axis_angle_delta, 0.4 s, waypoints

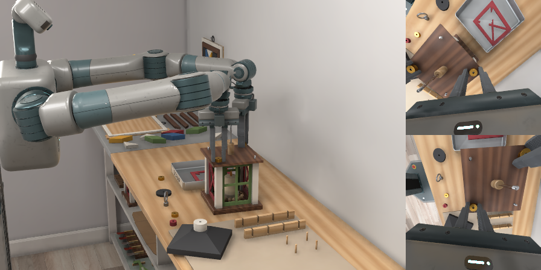R 640 -75 197, 0 0 -100, 98 -21 0, 23. L 768 51 197, 1 0 -100, 56 83 0, 33. Base. Camera 89 -1940 918, 25 92 -31, 97 -26 -1

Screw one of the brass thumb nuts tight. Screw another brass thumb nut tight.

right position: 0.1 -0.1 0.0; rotation: -0.01 0.00 1.00 42.1; gripper: 3.8
left position: 0.1 -0.1 0.1; rotation: 0.01 0.00 1.00 42.6; gripper: 3.7
base: 0.0 0.0 0.0
